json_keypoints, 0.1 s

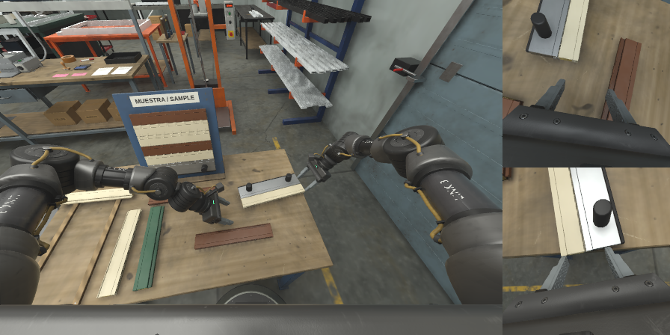R 612 -256 18, -15 52 -84, 96 28 0, 68. L 438 93 51, 14 -55 -82, -97 -25 0, 76. Base. Head 0 49. Camera 128 0 677, 66 0 -75, 0 -100 0
{"right": {"points": [629.8, -318.9, 118.2, 569.6, -268.4, 17.5, 653.8, -243.6, 17.9]}, "left": {"points": [420.4, 159.5, 149.1, 391.3, 81.2, 50.6, 484.1, 104.9, 50.9]}, "base": [0.0, 0.0, 0.000], "head": [0.000, 0.849]}

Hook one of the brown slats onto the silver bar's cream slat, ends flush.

{"right": {"points": [629.8, -318.7, 118.4, 569.7, -268.2, 17.5, 653.9, -243.4, 17.9]}, "left": {"points": [386.0, 200.2, 154.4, 353.4, 124.7, 54.8, 447.0, 145.2, 54.6]}}
